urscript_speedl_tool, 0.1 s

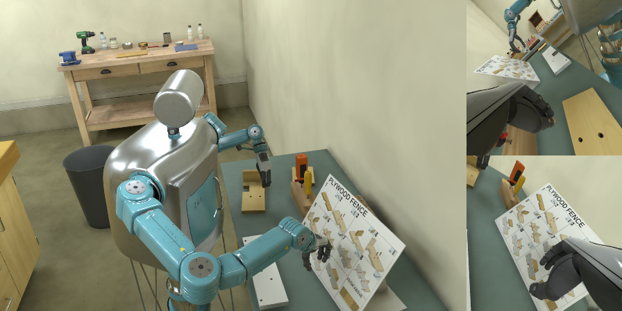R 179 895 946, 4 100 3, 75 -5 66, 40, tips 15 19 124, 21 74 125, 4 75 125. L 61 953 1496, 3 100 -1, -29 2 96, 0, tips 15 -39 125, 24 -53 125, 7 -52 126. Base. Camera 1055, -4 47 88, 100 8 0

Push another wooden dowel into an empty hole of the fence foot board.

speedl(in_tool([0.000, 0.000, 0.000, 0.00, 0.00, 0.00]), a=5) # right
rq_move(149) # right
set_thumb([0.000, 0.000, 0.000]) # right
set_index([0.000, 0.000, 0.000]) # right
set_middle([0.000, 0.000, 0.000]) # right
speedl(in_tool([0.036, 0.106, 0.095, -0.06, 0.08, -0.03]), a=5) # left
rq_move(255) # left
set_thumb([0.000, 0.000, 0.000]) # left
set_index([0.000, 0.000, 0.000]) # left
set_middle([0.000, 0.000, 0.000]) # left
set_base([0.000, 0.000, 0.00])
